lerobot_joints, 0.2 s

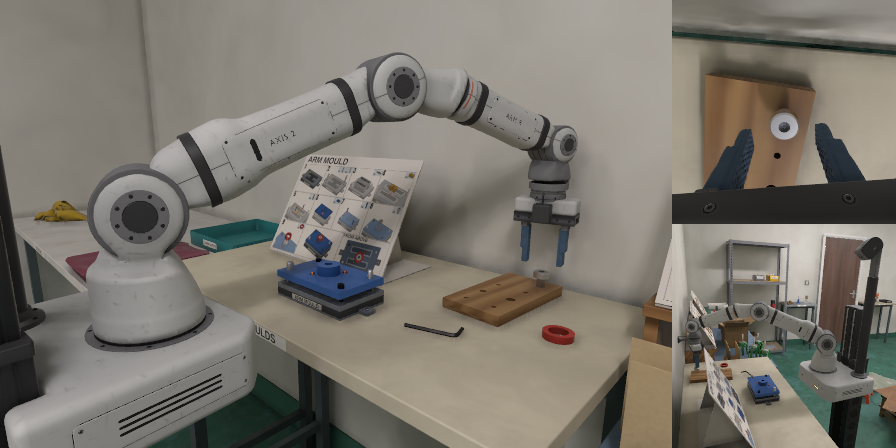R joints 24 61 49 0 69 -29, 727 -293 81, 0 0 -100, 9 -100 0, 54. Torso joints 522. Camera -190 -587 344, 71 67 -21, 68 -73 -2
{"j1.pos": 23.7, "j2.pos": 61.5, "j3.pos": 49.2, "j4.pos": -0.2, "j5.pos": 69.4, "j6.pos": -29.0, "grip.pos": 49, "t1.pos": 521.7}

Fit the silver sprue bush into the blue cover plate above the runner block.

{"j1.pos": 23.7, "j2.pos": 62.3, "j3.pos": 49.4, "j4.pos": -0.2, "j5.pos": 68.4, "j6.pos": -29.0, "grip.pos": 38, "t1.pos": 521.7}
